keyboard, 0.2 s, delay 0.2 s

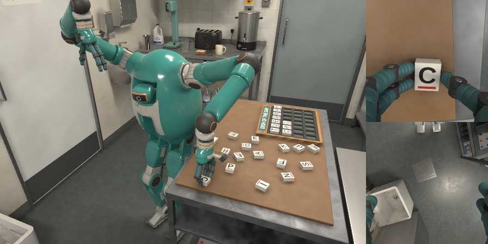R -394 293 1091, 0 100 0, 78 0 -62, 126, tips 0 -75 146, 12 74 147, -12 74 147. L 64 644 765, -1 100 1, -54 0 -84, 33, tips 0 26 146, 12 -24 147, -12 -25 147. Base. Camera 679, -1 47 88, 100 2 0

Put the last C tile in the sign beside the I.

L> x19 thumb 0 2 1 index 0 -3 1 middle 0 -2 1
